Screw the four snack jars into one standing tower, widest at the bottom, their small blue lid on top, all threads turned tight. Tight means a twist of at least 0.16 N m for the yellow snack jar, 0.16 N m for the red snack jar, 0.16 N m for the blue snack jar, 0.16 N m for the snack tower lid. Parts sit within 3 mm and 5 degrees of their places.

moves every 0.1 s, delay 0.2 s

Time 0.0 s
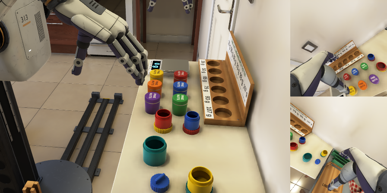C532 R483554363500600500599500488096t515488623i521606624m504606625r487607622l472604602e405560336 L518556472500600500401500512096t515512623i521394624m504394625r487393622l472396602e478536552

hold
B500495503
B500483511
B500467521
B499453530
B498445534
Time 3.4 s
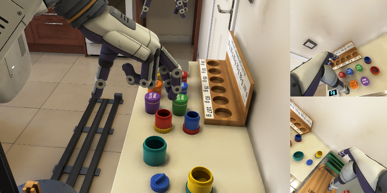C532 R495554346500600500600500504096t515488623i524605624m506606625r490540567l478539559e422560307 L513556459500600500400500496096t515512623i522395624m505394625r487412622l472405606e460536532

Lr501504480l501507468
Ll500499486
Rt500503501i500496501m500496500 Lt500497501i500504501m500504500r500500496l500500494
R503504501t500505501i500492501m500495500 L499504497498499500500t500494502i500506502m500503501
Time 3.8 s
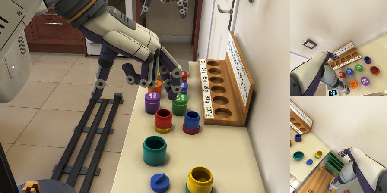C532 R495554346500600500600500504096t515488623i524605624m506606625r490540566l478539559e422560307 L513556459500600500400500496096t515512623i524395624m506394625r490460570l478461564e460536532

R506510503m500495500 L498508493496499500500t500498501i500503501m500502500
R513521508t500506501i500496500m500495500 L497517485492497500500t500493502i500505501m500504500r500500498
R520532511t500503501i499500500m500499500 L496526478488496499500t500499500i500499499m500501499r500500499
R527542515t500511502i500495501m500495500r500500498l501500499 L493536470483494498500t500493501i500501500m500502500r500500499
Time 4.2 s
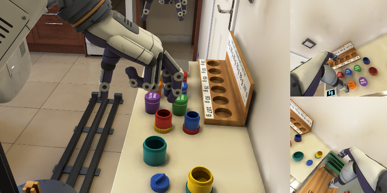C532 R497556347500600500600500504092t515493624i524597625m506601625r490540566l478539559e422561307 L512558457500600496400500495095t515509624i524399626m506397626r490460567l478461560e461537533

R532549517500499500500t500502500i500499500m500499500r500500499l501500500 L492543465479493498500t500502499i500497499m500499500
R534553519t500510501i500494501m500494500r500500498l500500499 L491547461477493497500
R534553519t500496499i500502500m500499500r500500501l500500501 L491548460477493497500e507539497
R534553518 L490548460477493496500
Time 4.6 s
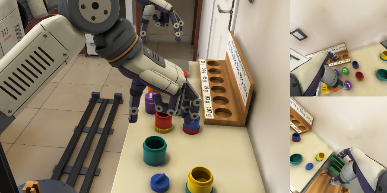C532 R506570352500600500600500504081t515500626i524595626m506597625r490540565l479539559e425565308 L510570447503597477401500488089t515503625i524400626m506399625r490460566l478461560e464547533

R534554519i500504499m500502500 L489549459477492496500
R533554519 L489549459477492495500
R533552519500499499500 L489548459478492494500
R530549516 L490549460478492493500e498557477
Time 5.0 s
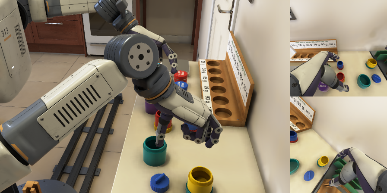C532 R519591359499600500600501505084t515497625i524596626m506596625r490540566l479539560e432572312 L507588430512585449402500478094t515507624i524398625m506398625r490460566l478461560e466564530

R525544514 L491548460478492493500e494559474
R516534509 L494544463479493493500e489558474
R508524505 L497538468481493493500e486553475
R503512501 L500528476485495494500e487539481
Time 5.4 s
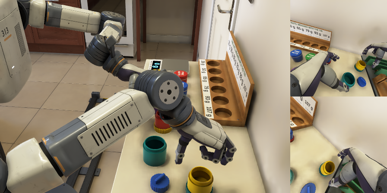C532 R532613366500600500600500506086t515497625i524597625m506597625r490540566l479539560e440580318 L503609411526563426406500467094t515507624i524398625m506398625r490460566l478461560e466586521

L501518485490496495500
L502508493495498497500
hold
hold
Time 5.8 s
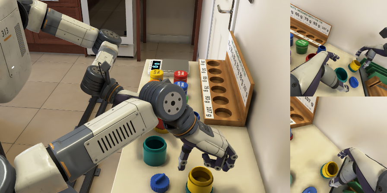C532 R533617367500600500600500506086t515497625i524597625m506597625r490540566l479539560e441582320 L503618402534547419408500461094t515507624i524398625m506398625r490460566l478461560e461602513

hold
R500503500t500503500i500495500m500495500 L501502500t500494500i500506500m500505500
R500507500 L501505499
R500514500t500503500i500495500m500495500 L502511497t500494500i500506500m500505500
R501519501t500503500i500495500m500495500 L502515495t500494500i500505500m500505500
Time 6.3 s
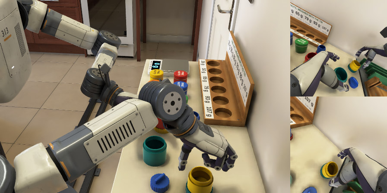C532 R533618367500600500600500506082t515498625i523595625m506595625r490540566l479539560e440583320 L503619402535545418408500461088t515504624i524402625m506401625r490460566l478461560e461604513

R500521501t500503500i500495500m500495500 L503519495t500494500i500506500m500505500
R500518500i500495500m500495500 L503520494t500494500i500506500m500505500e489519493
R500513499t500503499i500495500m500495500 L503519494t500494500i500506500m500505500
R500509500i500495500m500495500 L502517494t500494500i500506500m500505500
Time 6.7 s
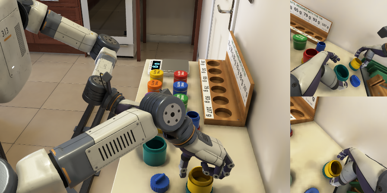C532 R533625367500600500600500506072t515502625i523588625m506588625r490540566l479539560e440585320 L504625400535546418408500461074t515497624i524409625m506407625r490460566l478461560e459607511

R500505500t500503500i500495500m500495500 L502512495t500495500i500506500m500505500
Rt500506500i500495500m500495500 L502508497t500495500i500505500m500505500
Ri500495500m501495500 Lt499500500i500501500m500505500
Rt500505500i500495500m501495500 Lm500505500
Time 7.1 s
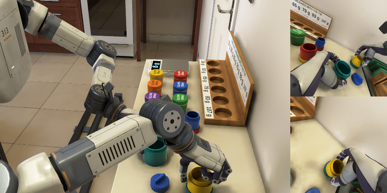C532 R533628367500600500600500506063t515505624i523582625m506583625r490540566l479539560e439586320 L505631397535545418408500461063t516492624i524415625m506413625r490460566l478461560e456612509

Rt500505500i500495500m500495500 Lt499494500i499503500m500502500
Rt500502500i500499500m500499500 Lt500481499i499509500m500507499r500500498l501499498
Rt500514499i500495499m500495498r500500498l500500499 Lt502469496i499515499m500512498r500500497
Rt501526496i499489498m500490497r500500497l500500497 Lt502466494i499517499m500515497l501499497
Rt502534494i499485498m499485496l501500497 Lt502466493i499518498m500516496r500500497
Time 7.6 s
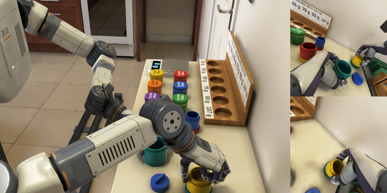C532 R533628367500600500600500506055t515508624i524579625m506578626r490540566l479539560e439586320 L505632397535545418408500461060t516491624i524416625m506416625r490460565l478461559e456613508

Ri498485498r500500497 Lr500500497l500500498
Rt503533493i498482497m499483496r500500497l501501497 Ll500500498
Lm499516497r500500497l500500498
Rt503533493r500500497
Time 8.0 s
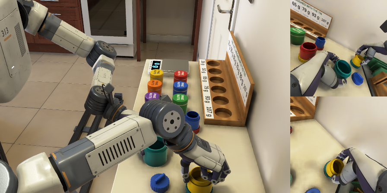C532 R533628367500600500600500506052t515512624i524579625m506578625r490540563l479539557e439586320 L505632397535545418408500461058t516489625i524416626m507416625r490460562l479460556e456613508

R500497500r500500497l500500498 L500498499r500499497l500499498
R500492501500499501500 L499493499
R496483503r500501497l500500498 L492490499
R490474508500498500500 L479490500r500499498l500499498e499501501
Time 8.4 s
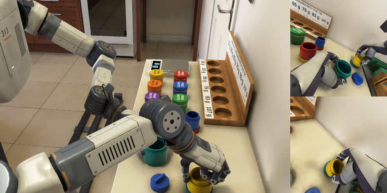C532 R533628367500600500600500506052t515511625i523578625m505577625r491540560l479540554e439586320 L505632397535546418408500461058t516489625i524416626m506416625r490460559l478460554e456613508

R478469516500498499500 L471496500e496505501
R466469525500497500500r499501499l500501499 L473503500e494508500
R458474531500496500500 L482509500r499498499e494509499
R455478533500495501500 L492509500e496506500
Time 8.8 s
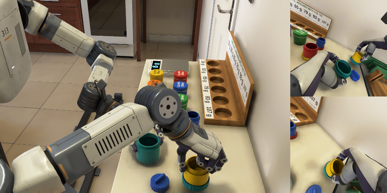C532 R529619370500600500600500508052t515511625i523578625m505577625r491541557l479540552e439583319 L499628397535546418408500461058t516489625i524416626m506416625r490459556l478458551e455613508

R455483533500496501500r500502499l500501499 L498507500
R455487533500496501500
R458491530500497500500 L500501500
R462494528500497500500
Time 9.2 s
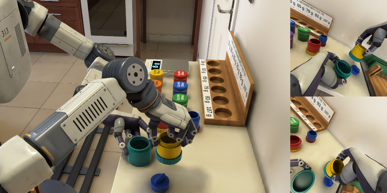C532 R515611381500600500599500513052t515511625i523578625m505577625r490541557l478541551e436580316 L494631397535545418408500461058t516489625i524416626m506416625r490457556l478458551e453616508

R470499522500497501500
R481504514
R491505507
R497504503
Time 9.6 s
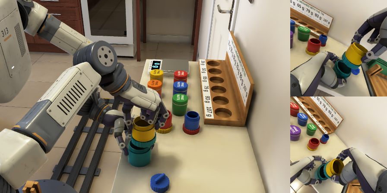C532 R497607393501600500598499517052t515511625i523578625m505577625r490543556l478542551e437580316 L494632397535545418408500461058t516489625i524416626m506416625r489457556l478458551e453616508

R499501501
hold
hold
hold
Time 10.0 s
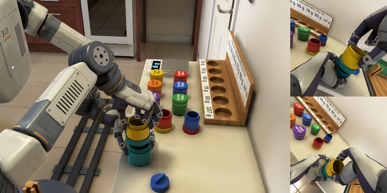C532 R495609395500600500598501518052t515511625i523578625m505577625r490543556l478542551e437581317 L494632397535545418408500461058t516489625i524416626m506416625r489457556l478458551e453616508

R502505499t501532493i499483497m501485496
R503509499t501529494i499485497m501486496
R502512499t501527495m500487496
R501510499t501526496i498486498m500488497
R500509500t502525496i498487498
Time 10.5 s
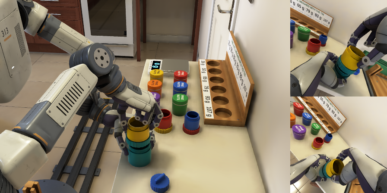C532 R495610395499600500598501518052t515511624i524578625m507577625r490543556l478542551e437581317 L494632397535545418408500461058t516489625i524416626m506416625r489457556l478458551e453616508

R501508500500501500500i499488498m500489497
R501505500500510499500t502524496
R500502499500522500500
R499502499500539500500t502523497
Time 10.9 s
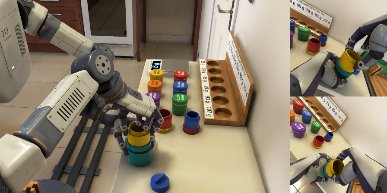C532 R496614395500600500598500518052t514511624i524578625m507577625r490543556l478542551e436583317 L494632397535545418408500461058t516489625i524416626m506416625r489457556l478458551e453616508

R500502500500551501500e539502532
R500502500500551500500e540489532
R500502500499546500500e537473528
R499502500499542501500t504523497i498489499m500490498e533453524
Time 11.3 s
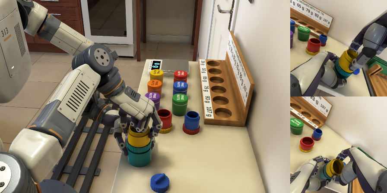C532 R496614395500600501596501473052t514511624i524578625m507577625r490543556l478542551e445585324 L494632397535546418408500461058t516489625i524416626m506416625r489457556l478458551e453616508

R499502500499544501500e532436528
R500502499499549501500e528434531 Le500499500
R500502499499555501500e523445534
R500502499500559501500e518455535
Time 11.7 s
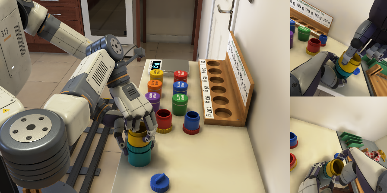C532 R495614395500600501564501423052t514511624i524578625m507578625r490543556l478542551e458569334 L494632397535546418408500461058t516489625i524416626m506416625r489457556l478458551e453616508

R499502500500561501500e513459534
R499502500499563501500t505523497e508460531
R500502500499563500500e504464527
R500502500500563500500e502481515
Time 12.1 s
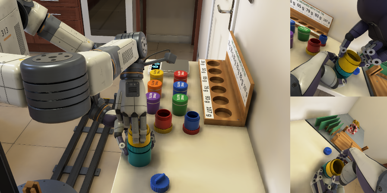C532 R495615395500600501494501400052t514511624i524578625m507577625r490543556l478542551e466549347 L494632397535545418408500461058t516489625i524416626m506416625r489457556l478458551e453615508

R501502500500563500500
R501502499501562500500e497506489
R501502499500562500500
R501502500500563500500
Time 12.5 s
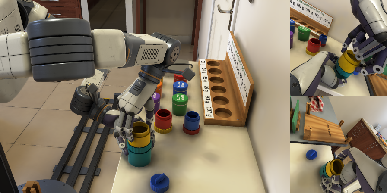C532 R494615395500600500422500438052t516511624i523578626m507577625r490543556l478542551e467541353 L494632397535545418408500461058t516489625i524416626m506416625r489457556l478458551e453615508

R500502500501562501500
R501502499501563500500
R501502499500562500500
R501502499500563500500
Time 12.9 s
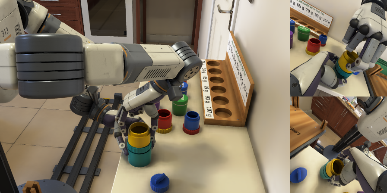C532 R495615395500600499400500506052t515511624i523578626m507577625r490543556l478542551e463544344 L494632397535545418408500461058t516489625i524416626m506416625r489457556l478458551e453615508

R501502499501562500500
R501502499501562500500
R500501499501555500500e463502466
R500501499501542500500e471504475
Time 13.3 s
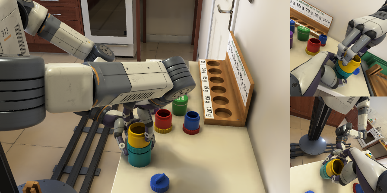C532 R495615396500600499437501578052t515511624i523578626m507577625r490543556l478542551e452544329 L494632397535545418408500461058t516489625i524416626m506416625r489457556l478458551e453615508

R500501500501525500500
R500501500500512500500
R500501500500504500500
hold
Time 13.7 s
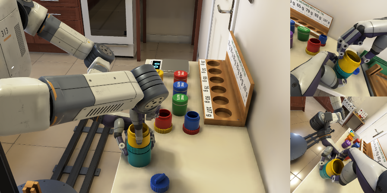C532 R495615395500600500498500600052t516511624i523578626m507577625r490543556l478542551e440545319 L494632397535545418408500461058t516489625i525416626m506416625r489457556l478458551e453615508

hold
Rt502516499i499491499m500493499
Rt501505500i500498500m500498500
R500500500t500499500i500501500m500501500
R500500500500498500500t500497500i500503500m500503500
R499500500500490500500t500495500i500506500m500506500
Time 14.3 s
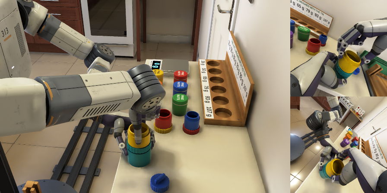C532 R495615395500600500504500600053t515510624i523579626m507578626r490543556l478542551e440544319 L494632397535545418408500461058t516490625i524416626m506416625r489457556l478458551e453615508

R499500499500478500500t500490500i500512500m500513500r500499502l500499501
R500500499500462500500t500495500i500509500m500512499r500498506l500498505
R501499500500448500500t500498500m500506500r500498505l500498504
R500499500500440500500t500502500i500500499r500497505l501499506
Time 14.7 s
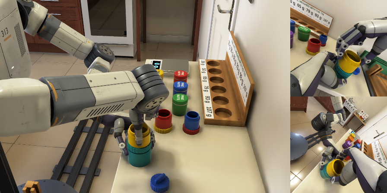C532 R495615395500600500491500600066t515505625i524586626m507585626r490543556l478541551e442545320 L494632397535546418408500461058t516489625i524416626m506416625r489457556l478458551e453616508

R500499500500439500500m500498500r500498503
R499500499500439500500r500499503l501500504
R500500499499438500500l500500502
R500500500499439500500r500500502e524495538
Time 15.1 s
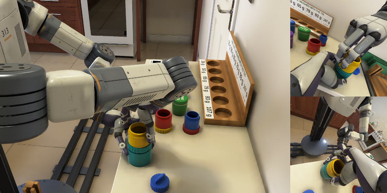C532 R495615395500600500433500574073t515503625i524590625m507591626r490540562l478539556e455548332 L494632397535545418408500461058t516489625i524416626m506416625r489457556l478458551e453616508

R500499500499439500500r500501501l500500501
R501499499499438500500r500501501e513484531
R501499499499439500500r500501501e508480526
R501500499499439500500e503475521
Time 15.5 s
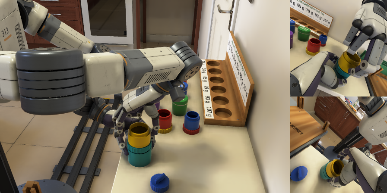C532 R494614395500600501400500490072t515503625i524590625m507590625r490539565l479539559e465547346 L494632397535545418408500461058t516489625i524416626m506416625r489457556l478458551e453615508

R500500500500439500500e498473514
R501500500500438500500
R501499500500439500500
R501500499500439500500e489487487
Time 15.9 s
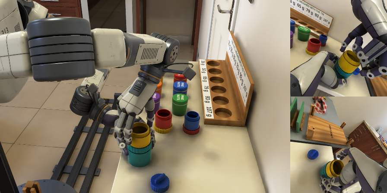C532 R495614394500600500432500426072t515503625i524590625m507590625r490540566l479539560e466539354 L494632397535545418408500461058t516489625i524416626m506416625r489457556l478458551e453615508

R500500499500439500500
R500500500500439500500e482496469
R500500500500439500500
R501500500501440500500
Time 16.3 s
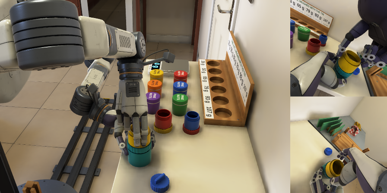C532 R495614394500600500519500402072t515503625i524590625m507590625r490540566l479539560e462533350 L494632397535545418408500461058t516489625i524416626m506416625r489457556l478458551e453615508

R501500500501439500500
R500500501501439500500e460520448
R500500500500441499500
R501500499500451499500e463525460
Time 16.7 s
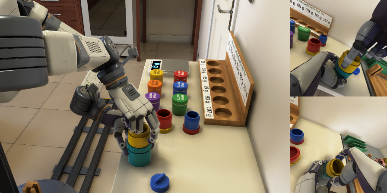C532 R495614395499600500579501439072t515503625i524590625m507590625r490540566l479539560e452534334 L494632397535545418408500461058t516489625i524416626m506416625r489457556l478458551e453615508

R501500499501466499500
R502500500501482500500
hold
hold
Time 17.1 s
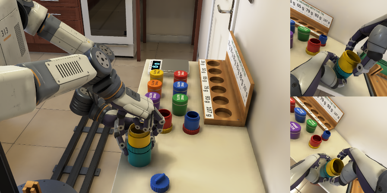C532 R495614395500600500599500512072t515503625i524590625m507590625r490540566l479539560e438543318 L494632397535546418408500461058t516489625i524416626m506416625r489457556l478458551e453615508

hold
R500501500t500504500i500493501m500495500
R501502500500500500500
R501503500t500504500i500494500m500495500
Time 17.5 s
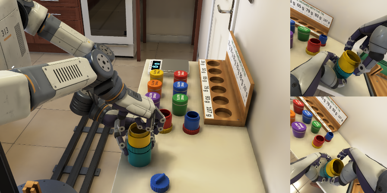C532 R495614395500600500598500518072t515504625i524590625m507590625r490540566l479539560e437543317 L494632397535545418408500461058t516489625i524416626m506416625r489457556l478458551e453615508

Rt500504500i500496500m500495500
Rt500504500i500496500m500495500
Rt500504500i500495500m500495500
Rt500504500i500495500m500495500
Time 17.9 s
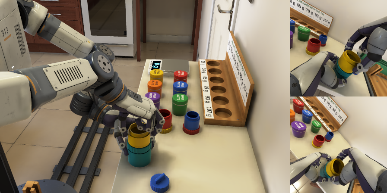C532 R496615395500600500598500518059t515509625i524582625m507583625r490540566l479539560e437544317 L494632397535545418408500461058t516489625i524416626m506416625r489457556l478458551e453615508

Rt500499500i500501500m500495500 Lt502467493i498518498m500515498
Rt500504500i500498500m500498500
Rt500513499i499494499m500495499r500500498l500500498
Rt501522497i499489498m500491497r500500497
R500500500500502500500t501524496i499488498m499489497l501500497
R500500500500510500500t501525496i499486498m499488497r500500497
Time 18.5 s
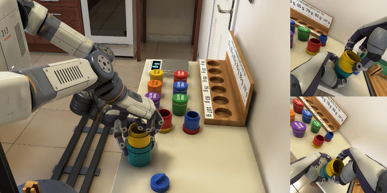C532 R496615395500600500598500518054t515511624i524580625m506579626r490540565l479539559e437544317 L494632397535545418408500461058t516489625i524416626m506416626r489457556l478458551e453615508

R500500500500521500500t502524496r500500497l501501497
R500500500500537500500m500488497
R500500500500549500500r500500497l500500498e537488536
R500500500500557500500l500500498
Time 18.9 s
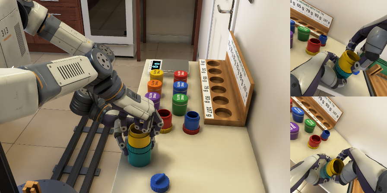C532 R495615395500600500600500500052t515512624i524579625m506579625r490540561l479540556e440543319 L494632397535546418408500461058t516489625i524416626m506416626r489457556l478458551e453615508

R501500500499559500500r500501497l500500498
R500500500499559501500e536497546
R500500499499559501500l500501498
R500500500499559500500r499501498e523494539
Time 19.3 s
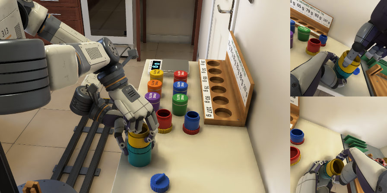C532 R495615395500600501573500431052t515512624i524579625m506578625r491541558l479540553e454540334 L494632397535546418408500461058t516489625i524416626m506416626r489457556l478458551e454616508

R500500500499559500500e517491535
R500500500500559500500e512489531
R500500500500559500500t503525496r500502499l500501499
R500500499500559500500e507505512
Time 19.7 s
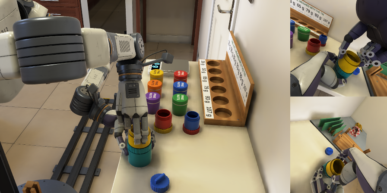C532 R495615395500600500502500400052t515512624i524579625m506578625r490542556l478541551e464538349 L494632397535545418408500461058t516489625i524416626m506416626r489457556l478458551e453615508

R500500499500559500500
R500500500500558500500
R500500500500558500500
R500500499500559500500
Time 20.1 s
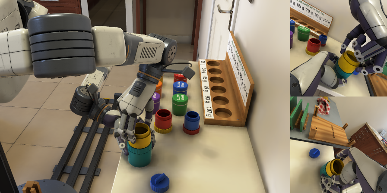C532 R495615395500600500430500429052t515511624i524579625m506578625r490543555l478542551e467539355 L494632397535545418408500461058t517489625i524416626m506416626r489457556l478458551e453615508

R500500499501559500500
R500500499501559500500
R500500499501558500500
R500500499500559500500
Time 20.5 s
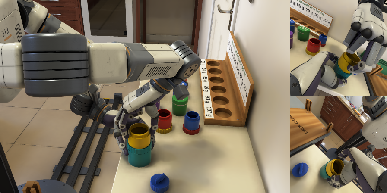C532 R495615395500600500400500500052t515511624i524579625m506578625r490543555l478542551e465544348 L494632397535545418408500461058t516489625i524416626m506416626r489457556l478458551e453615508

R500500499500559500500
R500500499500559499500e466497460
R500500499501557499500
R500500500501547499500t506525496
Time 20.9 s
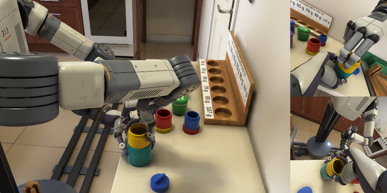C532 R495616395499600499430500571052t514512624i524579625m506578625r490543555l478542551e457545335 L494632397535545418408500461058t516489625i524416626m506416626r489457556l478458551e453615508

R500500500501535499500e475504476
R501500500501519499500t510525496
hold
Rt514525496i497488498m499487497
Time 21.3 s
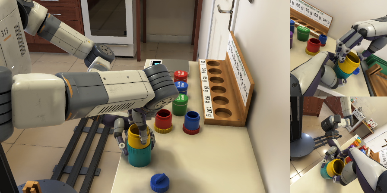C532 R495616395499600499476500597052t510512624i524578625m507579625r490543555l478542551e445544323 L494632397534546418408500461058t515489624i525416626m506416626r489457556l478458551e454615509

hold
R500499500500502500500
Rt515525496
Lt504468493i497519497m499517496
R501500500t516525496m498487497
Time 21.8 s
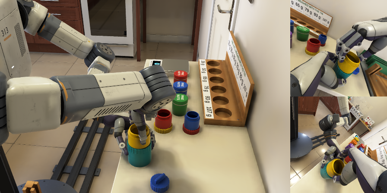C532 R495616395500600500481500598052t510512624i525578625m507579625r490543555l478542551e444545322 L494632397534545418407500462058t515488624i525416626m506415626r489457556l478458551e454615509

Rt508513499i498494499m499493499
R501499500t499500500i500499500m501500500
Rt499498500i500502500m501502500 Lt506468493
R500498499t500496500i500504500m500504500
R500496499500499500500t503491500i500511500m499510500r500499502l500499501
